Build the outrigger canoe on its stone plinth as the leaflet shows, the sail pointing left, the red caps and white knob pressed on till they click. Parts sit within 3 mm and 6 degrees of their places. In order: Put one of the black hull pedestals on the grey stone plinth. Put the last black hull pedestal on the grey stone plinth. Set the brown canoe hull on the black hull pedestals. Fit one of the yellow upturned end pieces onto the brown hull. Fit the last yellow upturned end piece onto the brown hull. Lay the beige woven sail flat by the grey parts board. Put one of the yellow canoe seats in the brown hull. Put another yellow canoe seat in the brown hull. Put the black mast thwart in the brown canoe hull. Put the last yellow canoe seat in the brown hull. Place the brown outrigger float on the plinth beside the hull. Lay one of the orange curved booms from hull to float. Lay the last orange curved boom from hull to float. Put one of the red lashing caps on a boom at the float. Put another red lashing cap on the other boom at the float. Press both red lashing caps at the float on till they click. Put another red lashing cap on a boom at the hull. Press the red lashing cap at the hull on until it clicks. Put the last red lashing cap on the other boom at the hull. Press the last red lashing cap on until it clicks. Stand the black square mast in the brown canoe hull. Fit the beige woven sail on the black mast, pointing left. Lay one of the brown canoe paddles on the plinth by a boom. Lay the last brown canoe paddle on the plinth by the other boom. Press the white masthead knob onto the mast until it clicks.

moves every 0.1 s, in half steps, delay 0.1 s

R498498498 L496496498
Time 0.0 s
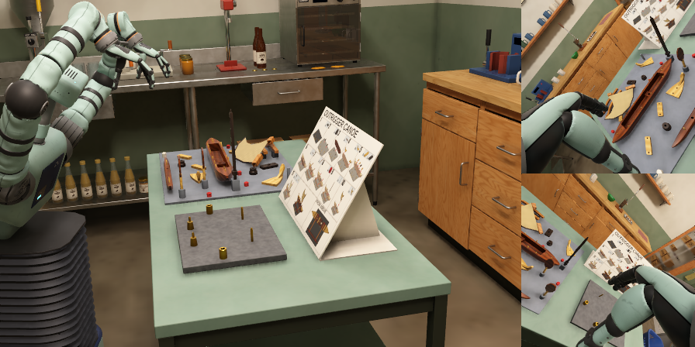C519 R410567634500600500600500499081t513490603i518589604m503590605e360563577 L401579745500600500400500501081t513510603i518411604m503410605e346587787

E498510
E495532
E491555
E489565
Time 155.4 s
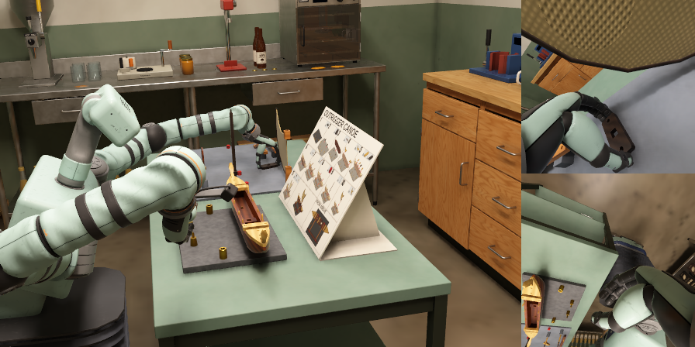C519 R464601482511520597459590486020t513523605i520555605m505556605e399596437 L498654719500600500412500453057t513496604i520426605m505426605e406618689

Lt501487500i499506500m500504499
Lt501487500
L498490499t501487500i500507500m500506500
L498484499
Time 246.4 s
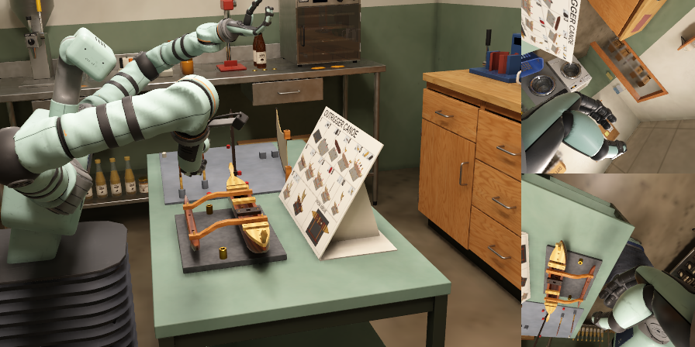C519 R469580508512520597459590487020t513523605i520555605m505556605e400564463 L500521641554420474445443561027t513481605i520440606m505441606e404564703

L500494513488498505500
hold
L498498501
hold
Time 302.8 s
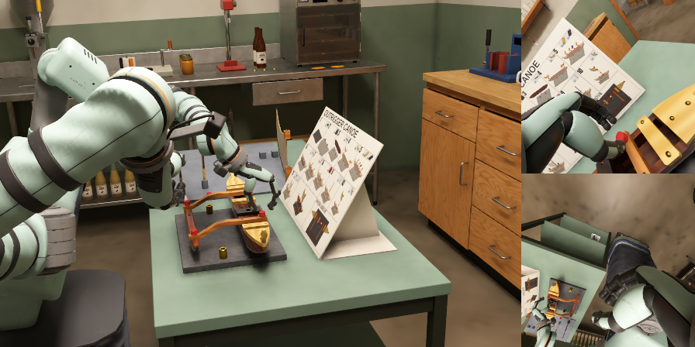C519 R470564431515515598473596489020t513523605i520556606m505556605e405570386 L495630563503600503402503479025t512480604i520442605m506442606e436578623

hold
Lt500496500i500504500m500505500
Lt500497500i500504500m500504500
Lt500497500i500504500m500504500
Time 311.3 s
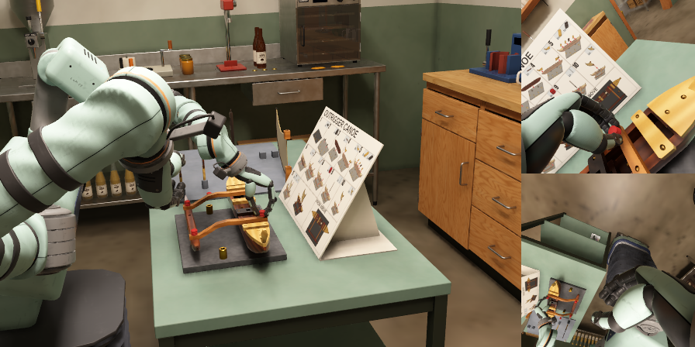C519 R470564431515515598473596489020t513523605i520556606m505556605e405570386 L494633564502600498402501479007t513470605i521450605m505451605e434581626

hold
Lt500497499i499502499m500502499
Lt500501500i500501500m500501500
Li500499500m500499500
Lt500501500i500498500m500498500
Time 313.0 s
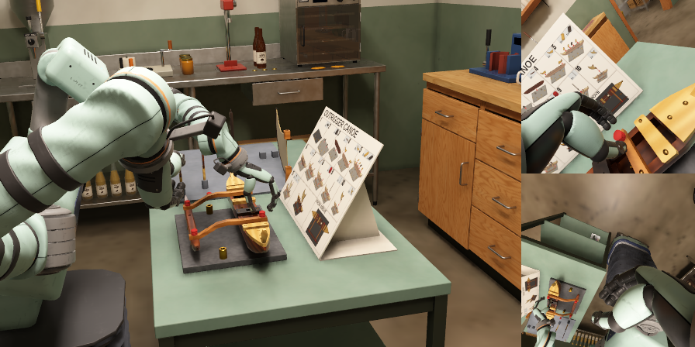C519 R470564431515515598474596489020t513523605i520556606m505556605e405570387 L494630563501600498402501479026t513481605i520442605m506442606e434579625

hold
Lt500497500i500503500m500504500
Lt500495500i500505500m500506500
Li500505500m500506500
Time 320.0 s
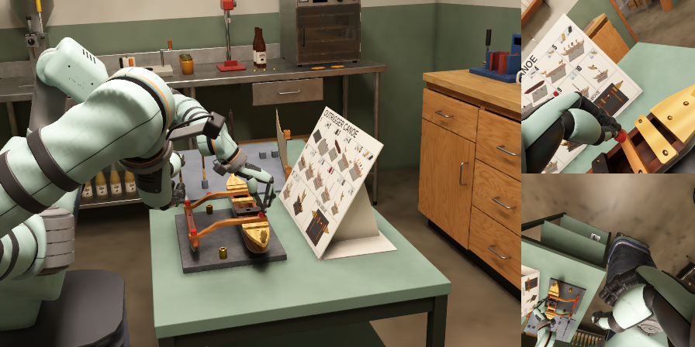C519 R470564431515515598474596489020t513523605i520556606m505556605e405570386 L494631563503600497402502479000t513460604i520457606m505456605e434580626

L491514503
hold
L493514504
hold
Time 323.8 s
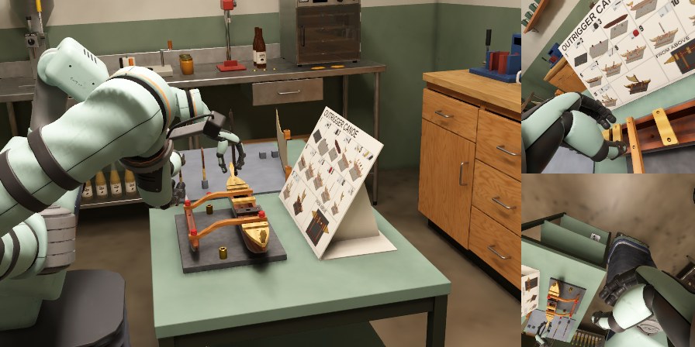C519 R470564431515515598474596489020t513523605i520556606m505556605e405570386 L473619609501600498422500438028t513481605i520440605m505440606e398573642

L459502596501472502500
L459504596502474501500
L457508594502474501500
L457512594502472501500
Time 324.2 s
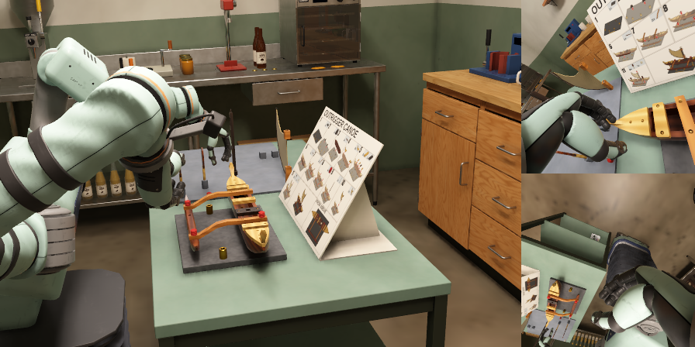C519 R470564431515515598474596489020t513523605i520556606m505556605e405570386 L464620630501600499436500423028t513481605i520440605m505440606e382574643

L458524590502472501500
L463538583502472501500
L469558570502474501500
L476574553502474501500
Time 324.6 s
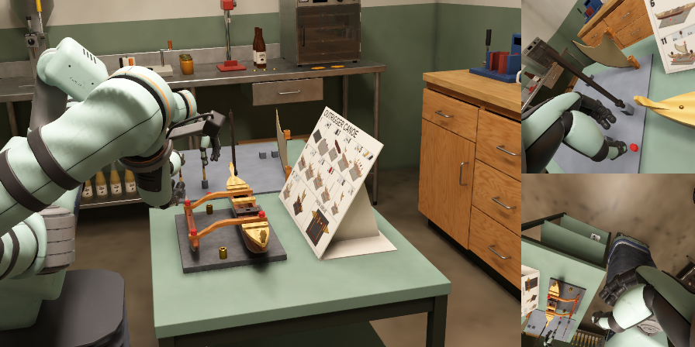C519 R470564431515515598474596489020t513523605i520556606m505556605e405570386 L455627649501600499454500411028t513481605i520440605m505440606e371574642

L484576533502476501500
L492568514502482501500
L497550503500490500500
L498532499
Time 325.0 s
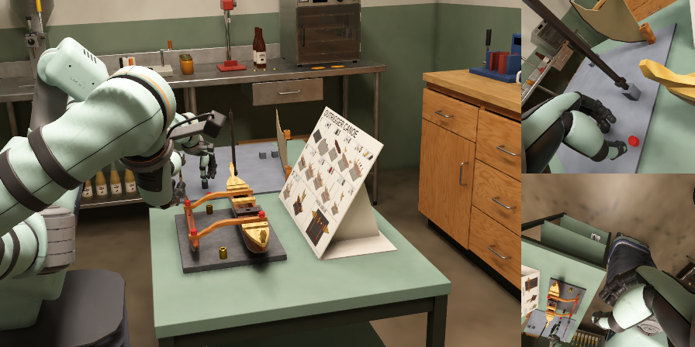C519 R470564431515515598473596489020t513523605i520556606m505556605e405570386 L453644655500600500468500405028t513481605i520440605m505440606e374575643

L498516499
hold
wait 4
L499496498
hold
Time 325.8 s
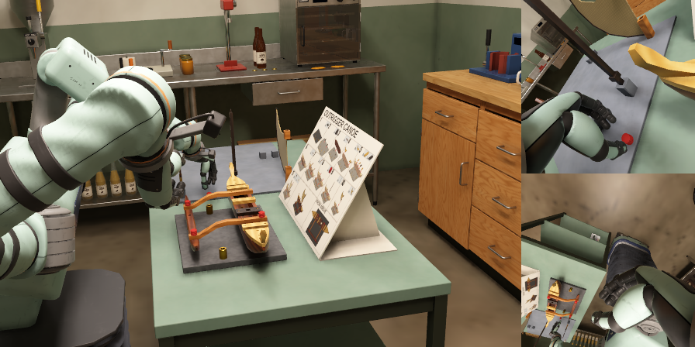C519 R470564431515515598474596489020t513523605i520556606m505556605e405570386 L453647655500600500469500405028t513481605i520440605m505440606e375576644

hold
hold
L498512499
L499524498
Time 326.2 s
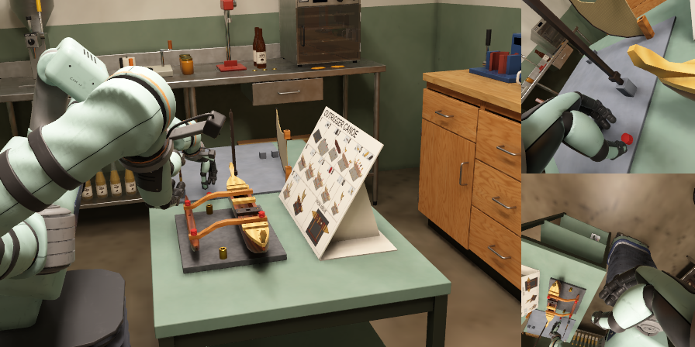C519 R470564431515515598474596489020t513523605i520556606m505556605e405570386 L453648655500600500469500405028t513481605i520440605m505440606e376576644

L499524498
L498522499
L498518501
L498510499
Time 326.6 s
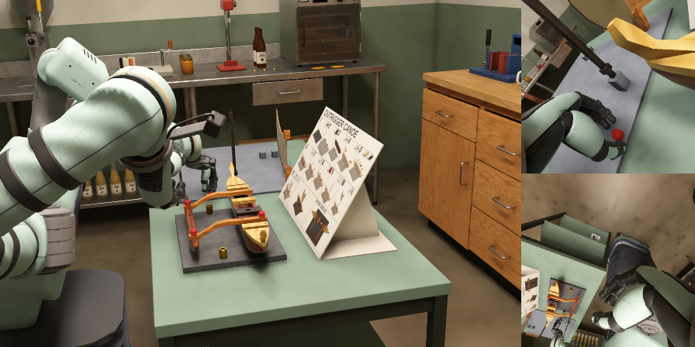C519 R470564431515515598474596489020t513523605i520556606m505556605e405570386 L453653655500600500469500405028t513481605i520440605m505440606e378578644

hold
L498500499
Lt500496500i500503500m500503500
L498498499t500494500i500505500m500505500
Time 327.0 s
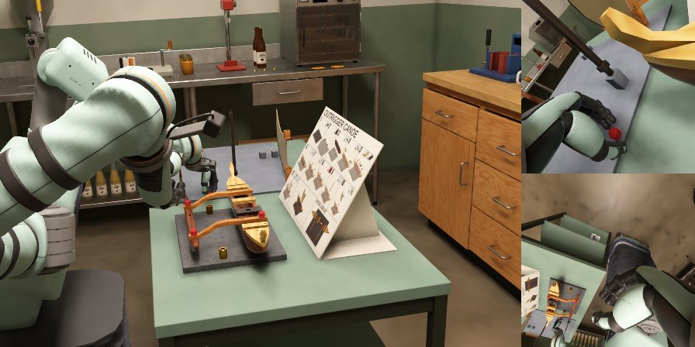C519 R470564431515515598474596489020t513523605i520556606m505556605e405570386 L453654654500600500469500405028t513481605i520441605m505440605e378578644

Lt500494500i500505500m500505500
Lt500495500i500506500m500506500
Lt500495500i500506500m500505500
Lt500495500i500506500m500505500
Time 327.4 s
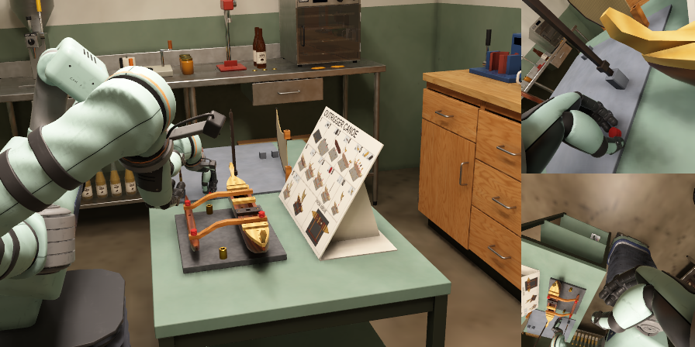C519 R470564431515515598474596489020t513523605i520556606m505556605e405570386 L453654654500600500469500405015t513475605i520447606m505447606e378578644

Lt500495500i500506500m500506500
Lt500499500i500506500m500506500
Lt500495499i500502499m500502499
Lt501490497i499503498m500502498
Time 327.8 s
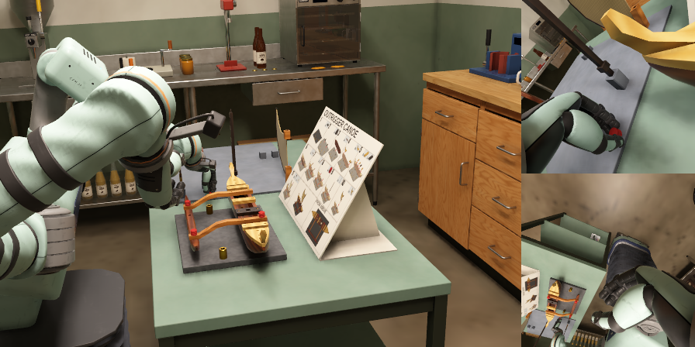C519 R470564431515515598474596489020t513523605i520556606m505556605e405570386 L453654654500600500469500405009t513474605i520452606m505451606e378578644

Lt501485495i499504498m500503497
Lt501487495i499504498
Lt501489497i499505499m499506498
L498492499t500493498
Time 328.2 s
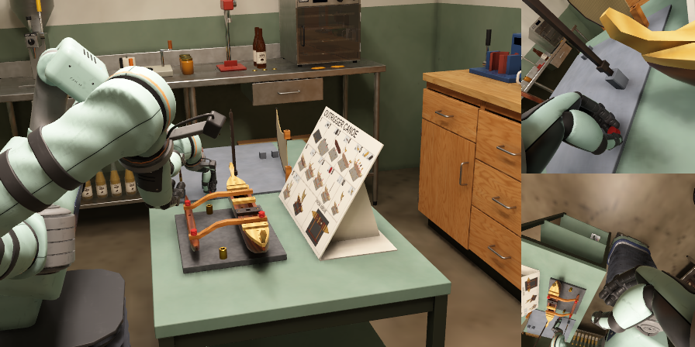C519 R470564431515515598474596489020t513523605i520556606m505556605e405570386 L453654654500600500469500405007t513470604i520452605m506449605e378578644

L498486499
L498480499
L498476501t501491498m500505498
L498474501
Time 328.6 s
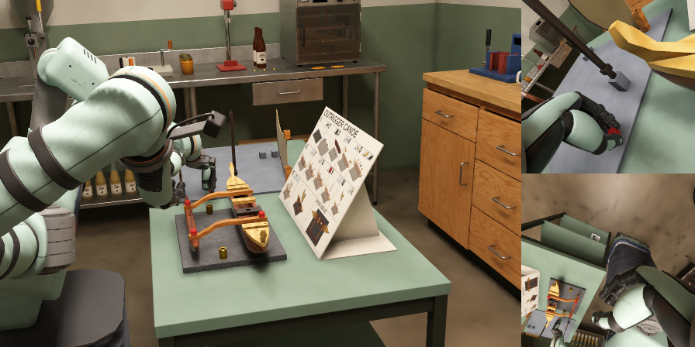C519 R470564431515515598474596489020t513523605i520556606m505556605e405570386 L453651654500600500469500405007t513471605i520453606m505450606e377577644

L498476499
hold
hold
hold
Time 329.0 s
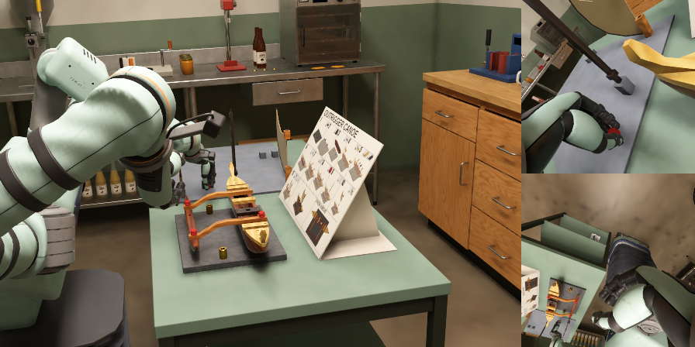C519 R470564431515515598474596489020t513523605i520556606m505556605e405570386 L453648654500600500469500405007t513471605i520453606m505450606e376576644

L498478491t500492497i499503498m500504498
L496460478t500493497
L494452450498500499500t500493498i500502499
L495452425499500498500
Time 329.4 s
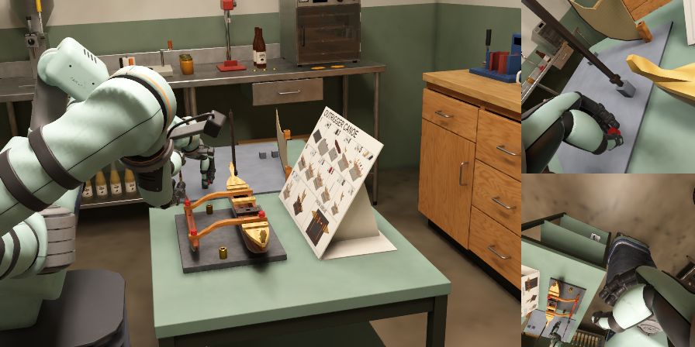C519 R470564432515515598474596489020t513523605i520556606m505556605e405570386 L452643651500600500469500405007t513471605i520452605m505450605e375576643

L506458412
L515464408498500499500i499503499
L529468411499500498500t500492497
L540470416
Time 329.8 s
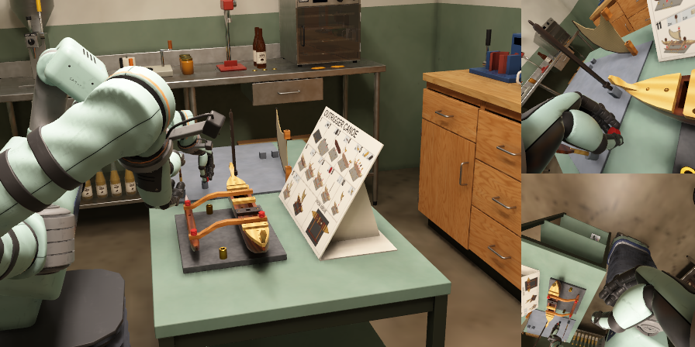C519 R470564431515515598474596489020t513523605i520556606m505556605e405570386 L456633629503600500469501405007t513471605i520452605m505450605e384576644

L554472424e598504494
L566472434499500498500e604498481
L575476443
L580482455499500498500
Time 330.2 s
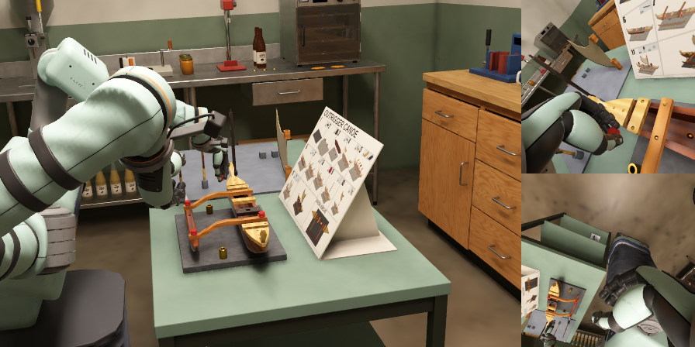C519 R470564431515515598473596489020t513523605i520556606m505556605e405570387 L469629616503600499469501405007t513471604i520452605m505450605e400576643

L574492468
L562500481499502496500
L536510492
L511518499t499493498
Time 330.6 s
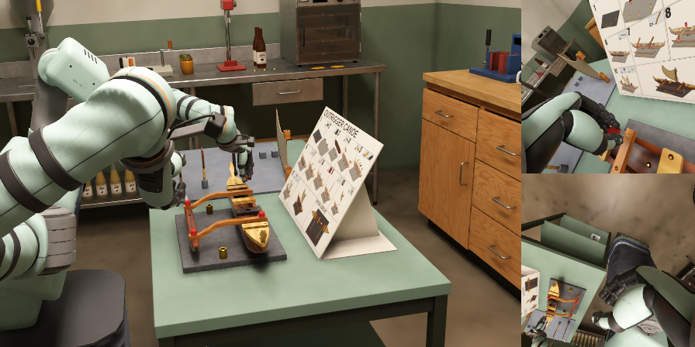C519 R470564431515515598473596489020t513523605i520556606m505556605e405570386 L484628610504600499469501405007t513471604i520452605m505450605e417577637

L499514502t499494499
Lt499495499i500502500m500504499
hold
hold
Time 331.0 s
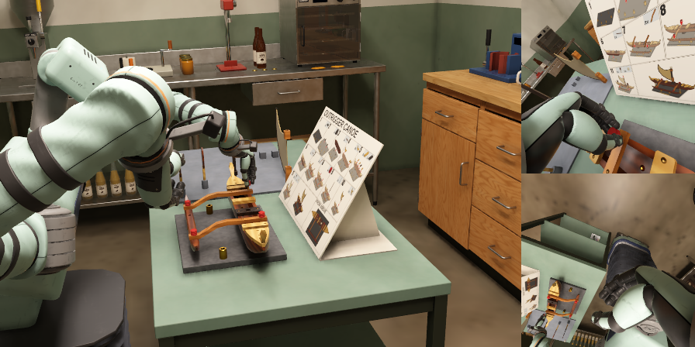C519 R470564431515515598474596489020t513523605i520556606m505556605e405570386 L485631610505600499468501405008t512471605i520452606m505450606e418579636

Li499502499
hold
hold
hold
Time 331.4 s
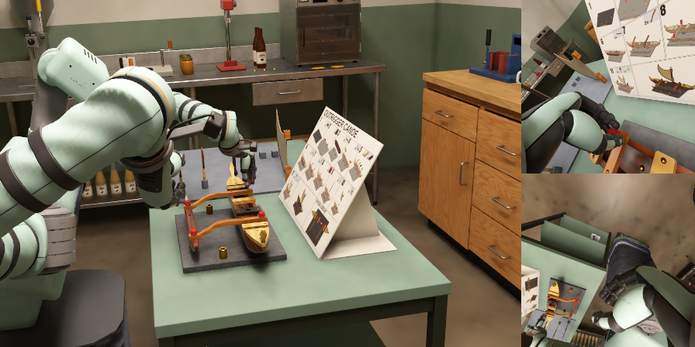C519 R470564431515515598474596489020t513523605i520556606m505556605e405570386 L485631610505600499468501405007t512471605i520452605m505450606e418579637

hold
L498500501501500502500
L498502501500500506500
L498504499
L498506499
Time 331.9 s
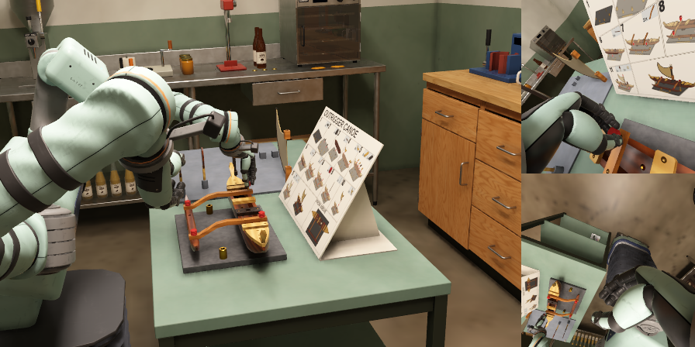C519 R470564431515515598474596489020t513523605i520556606m505556605e405570386 L485631610503600499468500405007t512471605i520452605m505450606e419579636

L498508501
L498508501
L498504501
hold
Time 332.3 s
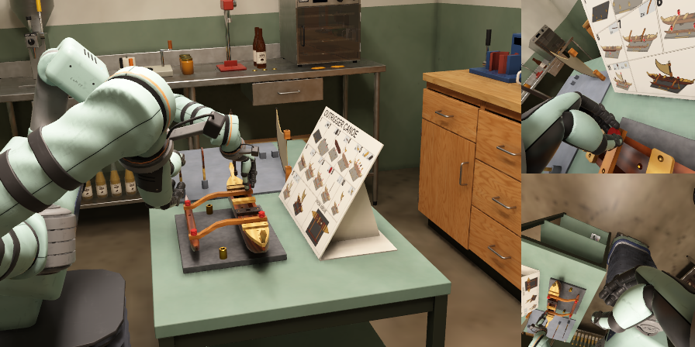C519 R470564431515515598474596489020t513523605i520556606m505556605e405570386 L485633610503600499468500405008t512471605i520452605m505450606e419580636

hold
Lt501496499i500501500m500503499
Lt500499500m500501500
Lt500501500i500499500m500499500
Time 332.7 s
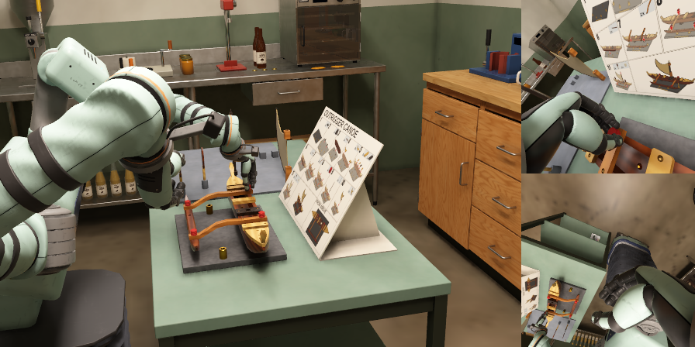C519 R470564431515515598474596489020t513523605i520556606m505556605e405570386 L485633610503600499468500405008t513472605i520452606m505450606e419580636

Lt500501500i500499500
Lt500502500i500498500m500498500
Lt500502500i500497500m500497500
Lt500505500i500493500m500494500
